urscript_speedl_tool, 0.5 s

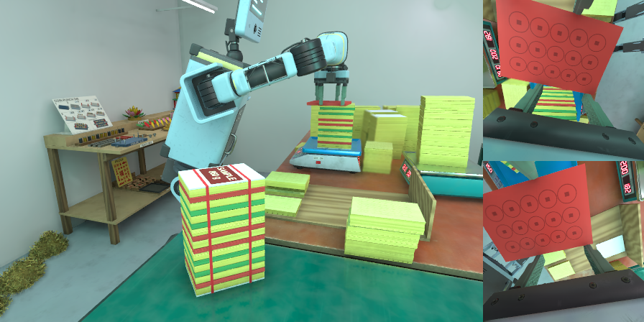R 361 111 1240, -1 100 -3, 86 -1 -51, 76. L 380 111 1375, 2 100 2, -86 0 51, 75. Base. Camera 464, 0 27 96, 100 2 0

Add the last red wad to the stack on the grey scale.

speedl(in_tool([0.024, -0.013, -0.035, 0.00, 0.00, 0.01]), a=5) # right
rq_move(79) # right
speedl(in_tool([-0.027, 0.009, -0.035, -0.01, -0.01, 0.02]), a=5) # left
rq_move(81) # left
set_base([0.000, 0.000, 0.000])
